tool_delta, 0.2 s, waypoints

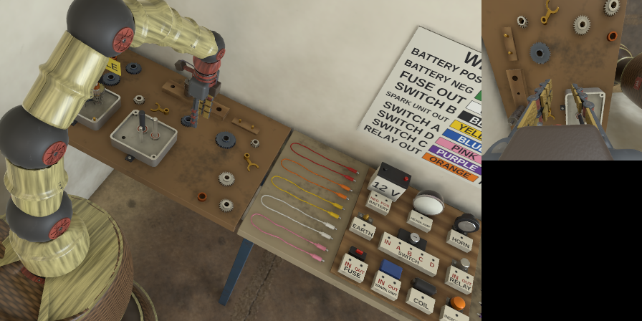R 36 1026 876, -1 100 -1, -45 -1 -89, 44. Base. Camera 1169, 13 81 57, 99 -16 0

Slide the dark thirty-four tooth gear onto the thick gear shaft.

R539467520501501500500
